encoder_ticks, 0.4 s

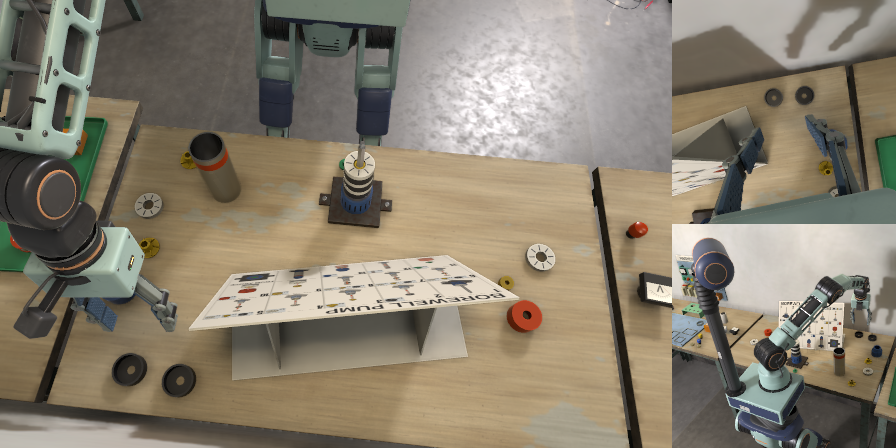R joints 31 57 27 61 -21 54 -13, 702 -191 162, 21 2 -98, 10 -100 0, 74. Torso joints 366. Base. Camera 799 93 784, -40 -3 -92, -10 99 1
2401,2701,2352,2748,1806,2663,1904,74,366,0,0,2048

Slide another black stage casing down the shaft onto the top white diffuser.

2325,2840,2319,2602,1796,2621,1944,74,366,0,0,2048
